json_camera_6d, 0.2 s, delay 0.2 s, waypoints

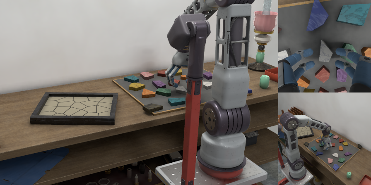R 184 -35 1602, -1 93 38, -93 12 -34, 55, tips 18 -35 135, 18 35 135, -18 35 135, -18 -35 135. Camera 620, 1 -93 -38
{"arm": {"position": [0.184, -0.035, 1.602], "rotation": [0.358, 0.358, -0.862, -0.934, 0.125, -0.336], "gripper": 0.055, "thumb": [0.018, -0.035, 0.135], "index": [0.018, 0.035, 0.135], "middle": [-0.018, 0.035, 0.135], "ring": [-0.018, -0.035, 0.135]}}

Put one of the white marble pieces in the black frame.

{"arm": {"position": [0.183, -0.011, 1.612], "rotation": [0.344, 0.353, -0.870, -0.939, 0.120, -0.323], "gripper": 0.042, "thumb": [0.018, -0.030, 0.130], "index": [0.018, 0.027, 0.130], "middle": [-0.018, 0.027, 0.130], "ring": [-0.018, -0.027, 0.130]}}
